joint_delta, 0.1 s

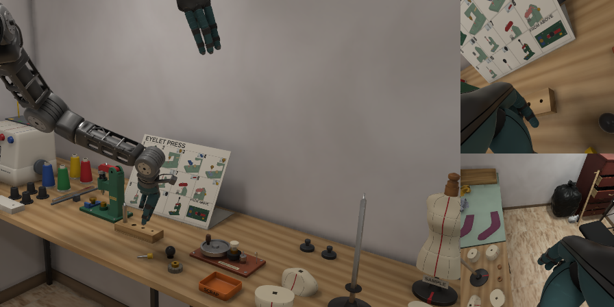R joints 121 11 -99 78 -85 97 -34, 578 12 726, 25 40 -88, 28 -90 -33, 96, tips 15 -12 123, 21 106 124, 4 106 125, -13 107 122. L joints 10 38 -32 80 18 -88 99, 409 405 119, -24 -20 -95, -13 -96 24, 27, tips 15 -18 124, 15 -76 125, 6 -43 74, -10 -40 66. Torso joints 615. Base. Camera 543 -1082 784, 8 96 -28, 100 -8 3

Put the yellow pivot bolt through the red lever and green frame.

R500500500500500499500500 L553393423376353508601501i500500500m500499500r500500500 B500500500
